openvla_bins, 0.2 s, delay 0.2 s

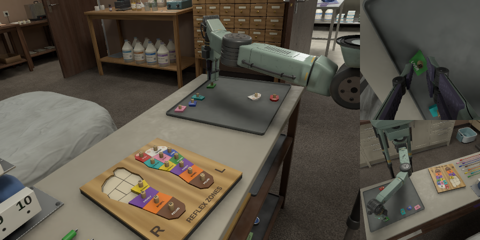R 154 -209 1306, 7 88 47, 62 33 -72, 24. Base. Camera 503, -7 -88 -47

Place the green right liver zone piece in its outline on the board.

128 128 128 128 128 128 51 128 128 128
